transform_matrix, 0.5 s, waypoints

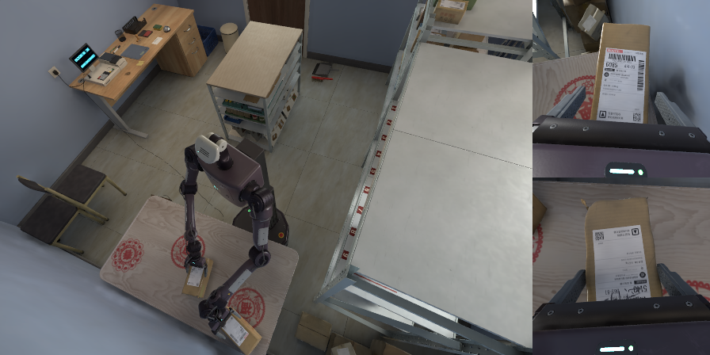R 548 32 107, 51 27 -82, 46 -89 0, 110. L 607 410 205, 0 58 -81, 100 0 0, 110. Base. Camera 377 631 1748, -32 -36 -87, -63 77 -8
right matrix: 0.727 0.458 0.511 0.548 0.374 -0.889 0.265 0.032 0.576 -0.002 -0.817 0.107; gripper: 0.110
left matrix: 0.003 1.000 -0.001 0.607 0.812 -0.002 0.584 0.410 0.584 -0.003 -0.812 0.205; gripper: 0.110
base: 0.000 0.000 0.000

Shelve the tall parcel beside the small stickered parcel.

right matrix: 0.723 0.460 0.514 0.567 0.376 -0.888 0.266 0.042 0.579 0.001 -0.815 0.076
left matrix: 0.002 1.000 0.001 0.607 0.812 -0.002 0.584 0.452 0.584 0.000 -0.812 0.146
